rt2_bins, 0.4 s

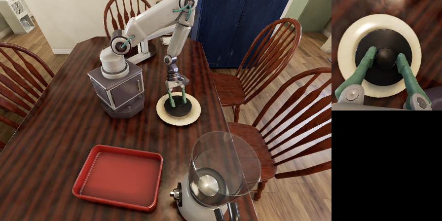R 252 171 63, 46 -18 -87, -35 -93 1, 49. Camera 611 -297 676, -45 47 -76, 72 70 0

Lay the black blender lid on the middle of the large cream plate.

0 128 128 118 128 128 128 155
